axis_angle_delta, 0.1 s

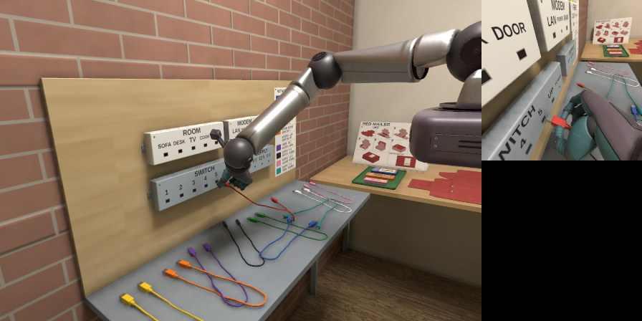R 665 82 981, 66 3 -75, 1 -100 -2, 4, tips 20 33 107, 18 58 109, 6 45 62, -10 43 56, -22 42 51. Base. Camera 79 723 1278, 61 -76 -24, -79 -62 -4

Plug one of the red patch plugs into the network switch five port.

position: 0.6 0.0 -0.1; rotation: 0.49 0.07 -0.87 2.8; gripper: 0.0; thumb: 0.1 1.4 -0.7; index: 0.3 -1.3 -0.8; middle: 0.0 0.0 0.0; ring: 0.0 0.0 0.0; little: 0.1 0.0 0.0
